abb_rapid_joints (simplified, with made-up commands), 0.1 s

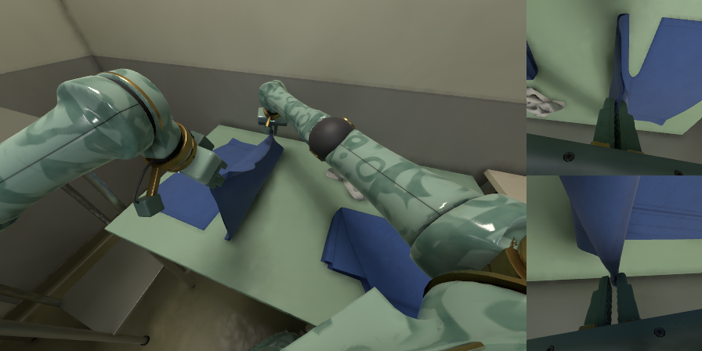R joints 88 13 -45 21 55 -83 59, 759 -357 910, 38 -24 -89, 52 86 -1, 8. L joints 92 15 -68 113 108 -109 73, 444 -54 1039, 26 -38 -89, 82 57 0, 3. Torso joints 272. Base. Head -25 45. Camera 167 -35 1309, 64 -30 -71, -42 -91 0
T_ROB_R: MoveAbsJ [87.8,13.4,-44.8,21.3,54.6,-83.3,59.3], v10, fine, tool0;
T_ROB_R: g_MoveTo 8.3;
T_ROB_L: MoveAbsJ [92.2,14.8,-67.9,112.8,107.8,-109.4,72.9], v10, fine, tool0;
T_ROB_L: g_MoveTo 3.0;
Set_torso [271.6];
Set_base [0.0,0.0,0.0];
Set_head [-24.9,44.9];

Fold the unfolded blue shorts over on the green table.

T_ROB_R: MoveAbsJ [87.3,14.0,-44.7,23.0,54.8,-84.2,60.1], v200, fine, tool0;
T_ROB_R: g_MoveTo 8.0;
T_ROB_L: MoveAbsJ [92.4,14.8,-68.0,113.0,108.0,-109.5,73.2], v150, fine, tool0;
T_ROB_L: g_MoveTo 0.7;
Set_base [17.6,11.9,0.8];
